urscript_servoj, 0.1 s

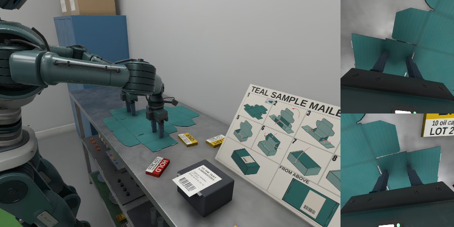R joints 81 30 -106 83 -96 69 -124, 500 -146 15, 1 0 -100, -1 -100 0, 50. L joints 77 30 -100 83 79 -72 56, 502 146 15, 2 0 -100, 0 -100 0, 50. Torso joints 464. Base. Camera 78 -884 474, 51 76 -40, 83 -56 -1
servoj([1.4177, 0.5176, -1.8505, 1.4541, -1.6789, 1.1969, -2.1591]) # right
rq_move(140) # right
servoj([1.3442, 0.5311, -1.7372, 1.4516, 1.3870, -1.2604, 0.9713]) # left
rq_move(138) # left
set_torso([0.464])
set_base([0.000, 0.000, 0.0000])

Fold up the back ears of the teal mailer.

servoj([1.4079, 0.5379, -1.8642, 1.5103, -1.6944, 1.1904, -2.1165]) # right
servoj([1.3323, 0.5536, -1.7478, 1.5080, 1.3750, -1.2599, 1.0075]) # left
set_torso([0.462])
